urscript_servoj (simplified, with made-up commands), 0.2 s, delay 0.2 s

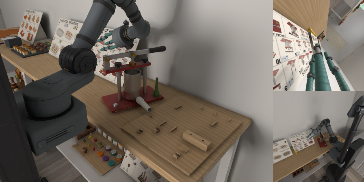R joints -18 15 32 111 48 86 15, 533 335 222, -9 91 -40, -100 -8 3, 43. Torso joints 764. Base. Camera -152 -612 546, 62 62 -47, 71 -71 0
servoj([-0.3075, 0.2575, 0.5599, 1.9419, 0.8435, 1.5066, 0.2703])
rq_move(170)
set_torso([0.764])
set_base([0.000, 0.000, 0.0000])

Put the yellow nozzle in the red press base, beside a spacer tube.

servoj([-0.5159, 0.2655, 0.7030, 1.9808, 1.1908, 1.3428, 0.1442])
set_base([0.000, 0.000, -0.0001])
